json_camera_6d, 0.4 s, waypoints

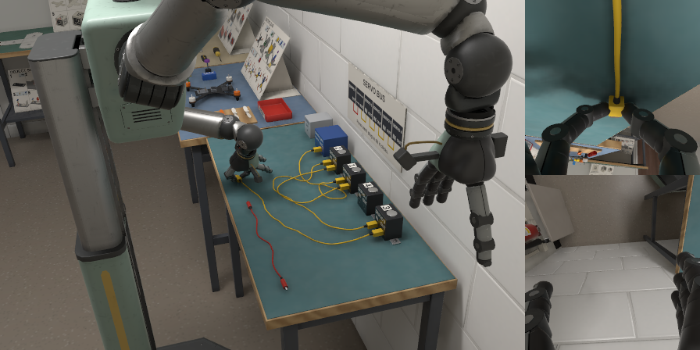R 275 68 761, 6 86 50, -23 -48 85, 126, tips 0 -75 145, 23 74 147, 0 74 147, -23 74 147. L -75 4 1741, -17 49 86, -88 32 -36, 10, tips 0 19 145, 23 -101 131, 0 -10 146, -23 -101 131. Base. Camera 888, -6 -86 -50
{"right": {"position": [0.275, 0.068, 0.761], "rotation": [-0.971, 0.165, -0.171, -0.230, -0.477, 0.849], "gripper": 0.126, "thumb": [0.000, -0.075, 0.145], "index": [0.023, 0.074, 0.147], "middle": [0.000, 0.074, 0.147], "ring": [-0.023, 0.074, 0.147]}, "left": {"position": [-0.075, 0.004, 1.741], "rotation": [0.450, 0.812, -0.372, -0.877, 0.323, -0.356], "gripper": 0.010, "thumb": [0.000, 0.019, 0.145], "index": [0.023, -0.101, 0.131], "middle": [0.000, -0.010, 0.146], "ring": [-0.023, -0.101, 0.131]}, "base": [0.000, 0.000, 0.000]}

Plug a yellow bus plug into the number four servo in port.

{"right": {"position": [0.276, 0.068, 0.761], "rotation": [-0.971, 0.165, -0.170, -0.230, -0.475, 0.849], "gripper": 0.126, "thumb": [0.000, -0.075, 0.145], "index": [0.023, 0.074, 0.147], "middle": [0.000, 0.074, 0.147], "ring": [-0.023, 0.074, 0.147]}, "left": {"position": [-0.056, -0.018, 1.712], "rotation": [0.360, 0.838, -0.409, -0.929, 0.282, -0.239], "gripper": 0.000, "thumb": [0.000, -0.007, 0.133], "index": [0.023, -0.091, 0.139], "middle": [0.000, 0.024, 0.125], "ring": [-0.023, -0.092, 0.138]}, "base": [0.000, 0.000, 0.000]}
